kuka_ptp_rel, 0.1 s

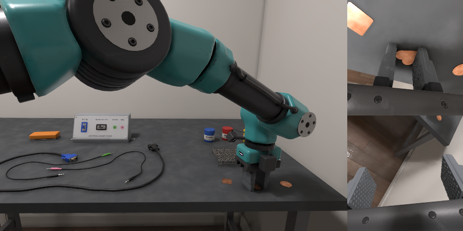R joints 10 13 124 64 23 20, 496 -260 220, 55 52 -65, 82 -21 53, 94. L joints -22 79 48 -21 62 -98, 789 -54 12, 0 0 -100, 75 -66 0, 26. Camera 273 -146 310, 80 54 -24, 56 -83 1

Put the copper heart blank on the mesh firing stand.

L: PTP_REL {A1 -0.08, A2 -0.31, A3 0.32, A4 -0.24, A5 -0.13, A6 -0.34}
L: GRIP(24.1)
